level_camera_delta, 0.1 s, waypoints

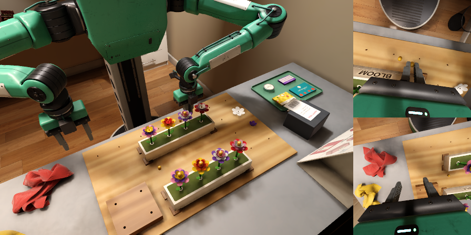R -313 505 429, 0 100 1, 87 0 49, 60. L 19 661 702, 0 100 0, 87 0 49, 11. Base. Camera 709, -3 70 71, 100 5 0

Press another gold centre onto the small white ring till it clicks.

R500500500500500500501 L510432490500499500490 B500500500
